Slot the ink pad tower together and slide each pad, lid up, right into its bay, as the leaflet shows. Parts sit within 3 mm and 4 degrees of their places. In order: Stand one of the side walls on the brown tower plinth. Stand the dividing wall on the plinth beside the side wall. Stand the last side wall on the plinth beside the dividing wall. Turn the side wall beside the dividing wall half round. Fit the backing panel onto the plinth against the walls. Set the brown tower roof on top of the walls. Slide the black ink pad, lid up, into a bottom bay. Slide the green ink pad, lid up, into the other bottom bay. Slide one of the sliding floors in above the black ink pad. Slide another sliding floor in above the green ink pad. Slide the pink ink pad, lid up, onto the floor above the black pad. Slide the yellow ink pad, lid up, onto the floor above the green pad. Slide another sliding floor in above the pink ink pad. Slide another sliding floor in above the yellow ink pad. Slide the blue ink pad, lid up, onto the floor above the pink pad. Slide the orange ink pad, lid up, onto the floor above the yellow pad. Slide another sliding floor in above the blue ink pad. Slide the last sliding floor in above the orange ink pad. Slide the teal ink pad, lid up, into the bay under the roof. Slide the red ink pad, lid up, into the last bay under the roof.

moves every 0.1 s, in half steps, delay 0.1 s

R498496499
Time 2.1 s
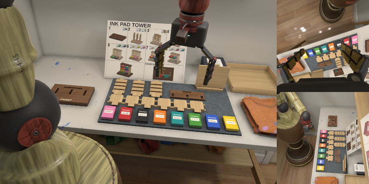C535 R533596403499600500407500537132e471465346

B502505498
B507516495
B514530490
R490498505 B520542486
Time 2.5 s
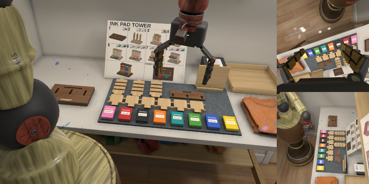C535 R532596405499600500407499538132e469465348

B523548484
B522546485
B518538488
B511524492
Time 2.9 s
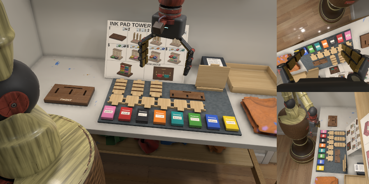C535 R520596418500600499409500542132e456465362

hold
hold
hold
hold
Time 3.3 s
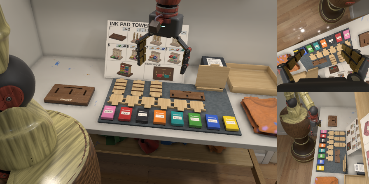C535 R519596418499600500410499543132e452465366

hold
R494498510500510500460
R490498518500522500460
R478500537500540500460
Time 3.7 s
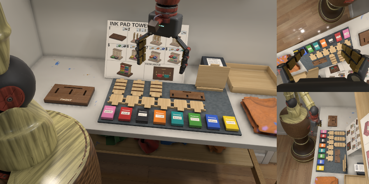C535 R518596421499600500413499549132e453465367

R468502557500558500500
R462504573501572498460
R458504581503578500460
R456506584503582500460
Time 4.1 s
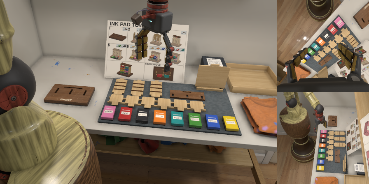C535 R511598435500600499446501584105e453466373

R457504582502584501465
R457504582502584501500
R459504583503582500500
R459504583503582500500
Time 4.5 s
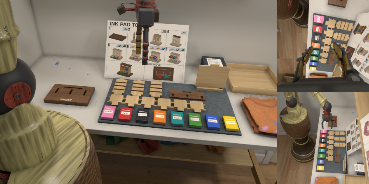C535 R503599451500600499496501600072e453468380

R457504582504584501500
R459504583504584501500
R459504583503584500500
R459504583502584501500
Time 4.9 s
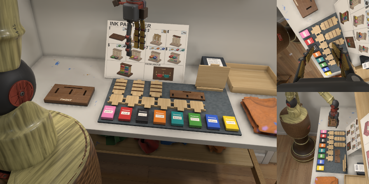C535 R494601468500600499553501584070e453472390

R458506581502584501500
R458506581503582500500
R460504579503582500500
R464502575503576500500
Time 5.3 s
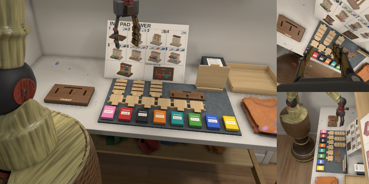C535 R485602486500600499592500539070e452477401

R469502566503568500500
R476502548503550500500
R485500529503534500500
R492498512502518501500
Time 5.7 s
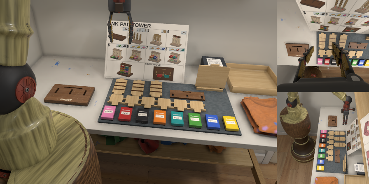C535 R479604499501600499600499497070e450482411

R498496506502510501500
hold
hold
hold
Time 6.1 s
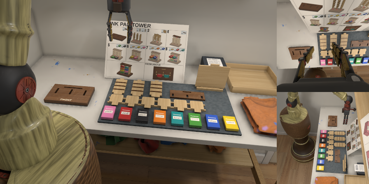C535 R478604500500600499599500490070e450483412

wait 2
R501496496
R502494494
R501492493
hold
R500496497
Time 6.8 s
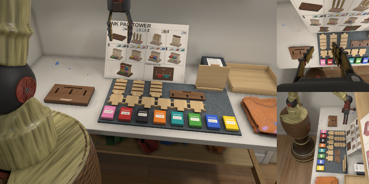C535 R478603500500600499600500490070e450483412

hold
hold
R501502496
R501510496e503518508
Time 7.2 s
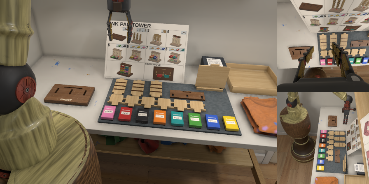C535 R478603500500600499600500490070e450483412

R501522496e503532508
R500534497e503544508
R501542498e504548511
R501542498e504548511
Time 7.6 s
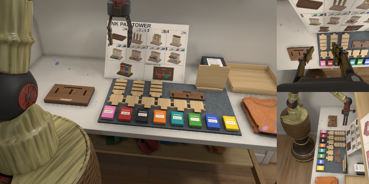C535 R478611500500600499600500490070e450489412

R503538497e503546508
R501536496e503546508
R501536496e503546508
R500536497e503546508
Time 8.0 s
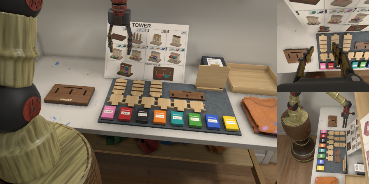C535 R478620500500600499600500490070e450498412

R501534498e503546508
R500534497e503544508
R500534497e503544508
R500534497e503544508
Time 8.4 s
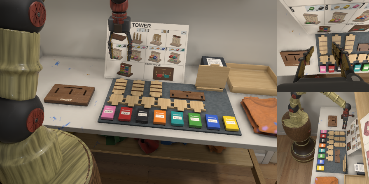C535 R478627500500600499600500490070e450504412

R501534498e503544508
R501530498e503542508
R503530497e503542508
R501530496e502542507
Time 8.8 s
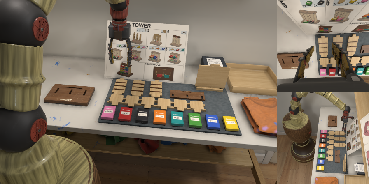C535 R478634500500600499600500490070e450511412

R500534497e503544508
R500532497e503542508
R501532498e503542508
R501532498e502542507
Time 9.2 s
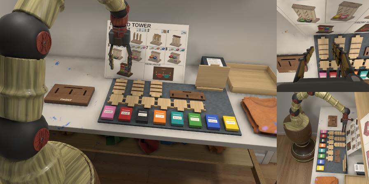C535 R478642500500600499600500490070e450519412

R500534497e503544508
R500534497e502542507
R501530496e503540505
R501522496e502538504
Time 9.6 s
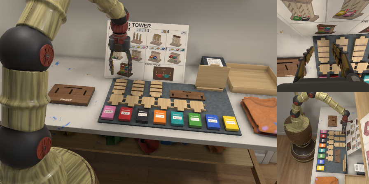C535 R478649500500600499600500490070e450526412

R501512498e502530504
hold
R501496498
hold
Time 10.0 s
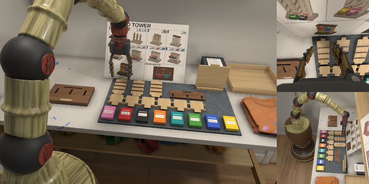C535 R478652500500600499600500490070e450531412

hold
hold
R501506496
R501514493502500501500
R502526491
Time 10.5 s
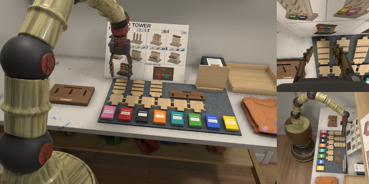C535 R478653500500600499600500490070e451531412

R504530493
R501528493
R500518497500500500477
R500508497
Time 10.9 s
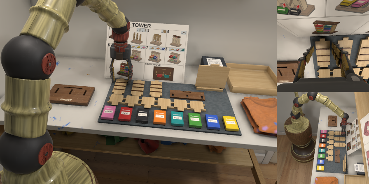C535 R479659499499600500600501490070e451533414

R500502497
hold
hold
R501498498
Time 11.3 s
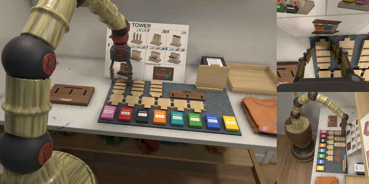C535 R478660499500600500600500490063e451533414

hold
hold
hold
R501484498
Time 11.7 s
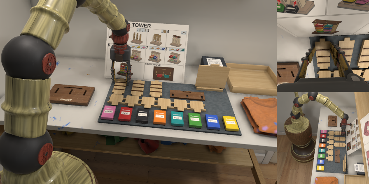C535 R478660499500600500600500490057e451534414

R500468497
R494442495503498503500
R487430491506494505500
R475436489515486510500
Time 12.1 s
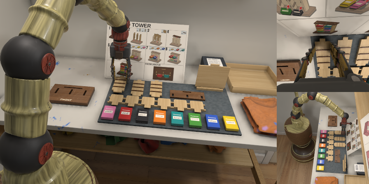C535 R478653499499600501600502491056e450529409

R461456484521480519500
R445470478530472526500
R432472475538466533500
R426470472541462536500
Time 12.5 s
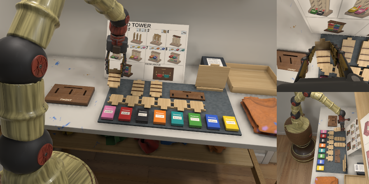C535 R470645496487598514599513505056e448524400

R426470472541462536500
R425474474541462536500
R425476474541462536500
R426476472541462536500
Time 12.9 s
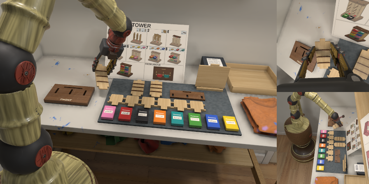C535 R454639491458584533588529537056e448520389

R426474472542462537500
R426478472542462537500
R426480472542462537500
R427482471542462537500
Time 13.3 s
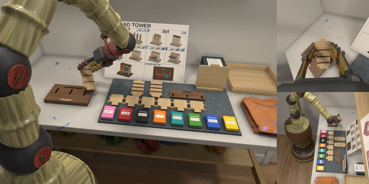C535 R439635485430560540566533567056e451523388

R426482469542462537500
R427484468541462536500
R427484468541462536500
R431488469539464534500
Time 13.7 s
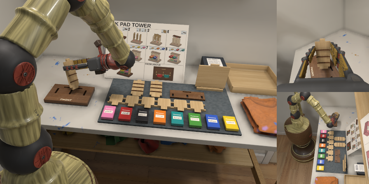C535 R423631480410529531538522590056e455531397

R437492471536466532500
R453500477527474524500
R469508484518484516500
R485508490509492511500
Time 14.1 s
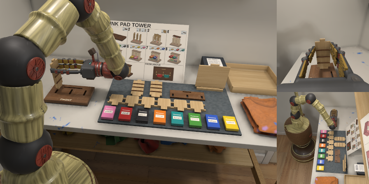C535 R411630475401504513513504599056e455542408

R495506493
R500502497
hold
R501498498
